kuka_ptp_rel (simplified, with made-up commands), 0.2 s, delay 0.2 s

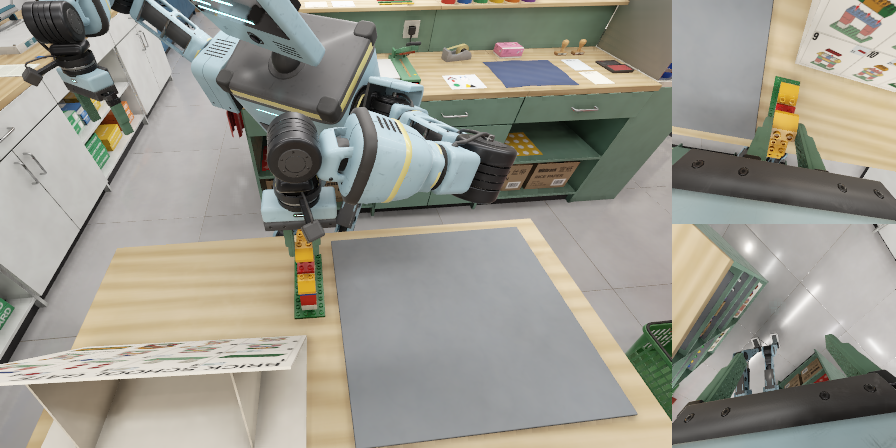R joints 13 133 36 108 131 -86 38, 434 -313 220, 0 0 -100, 0 -100 0, 110. L joints 143 50 -88 101 -73 104 87, 499 270 171, 1 0 -100, 56 -83 0, 31. Torso joints 336. Base. Camera 789 495 625, -60 -33 -73, -49 87 0

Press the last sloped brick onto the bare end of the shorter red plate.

L: PTP_REL {A1 -1.14, A2 0.55, A3 -0.27, A4 1.26, A5 -0.83, A6 -1.13, A7 0.41}
L: GRIP(0.6)
